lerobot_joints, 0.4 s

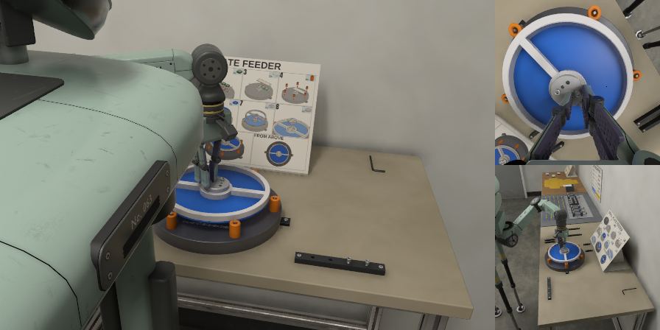R joints -52 111 73 116 63 95 62, 616 -83 103, 0 0 -100, -76 65 0, 16. Torso joints 603. Base. Camera -261 -306 589, 88 14 -45, 17 -98 4
{"j1.pos": -51.6, "j2.pos": 111.5, "j3.pos": 72.9, "j4.pos": 116.2, "j5.pos": 63.3, "j6.pos": 95.1, "j7.pos": 61.8, "grip.pos": 13, "t1.pos": 602.6, "forward.pos": 0.0, "left.pos": 0.0, "turn_left.pos": 0.0}

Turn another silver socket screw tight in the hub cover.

{"j1.pos": -52.7, "j2.pos": 112.5, "j3.pos": 72.9, "j4.pos": 117.2, "j5.pos": 62.1, "j6.pos": 93.9, "j7.pos": 6.3, "grip.pos": 13, "t1.pos": 602.3, "forward.pos": 0.1, "left.pos": 0.0, "turn_left.pos": 0.0}
